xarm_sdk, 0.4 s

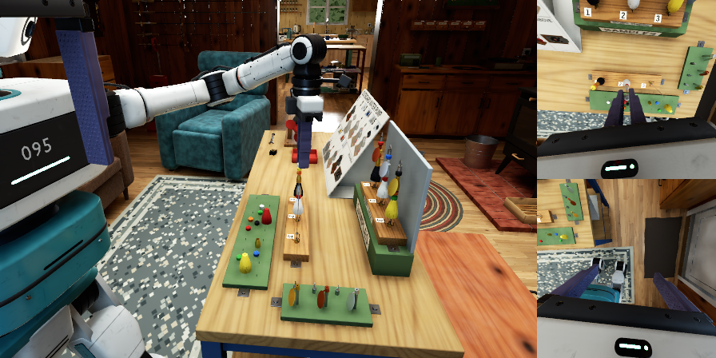R 359 -169 1199, 0 0 -100, 0 -100 0, 128. L 466 417 995, 0 0 -100, 40 -92 0, 12. Base. Camera 606 -350 1318, -26 86 -43, 96 29 0
right.set_servo_cartesian([359.0, -169.0, 1199.1, -179.9, -0.1, 0.0])
right.set_gripper_position(850)
left.set_servo_cartesian([465.8, 417.0, 995.0, 179.9, 0.2, 23.7])
left.set_gripper_position(82)
base.move(0.0, 0.0, 0.0)

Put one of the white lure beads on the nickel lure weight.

right.set_servo_cartesian([358.8, -169.2, 1199.2, -179.9, -0.1, 0.0])
left.set_servo_cartesian([466.4, 416.8, 990.9, 180.0, -0.1, 23.8])
left.set_gripper_position(2)
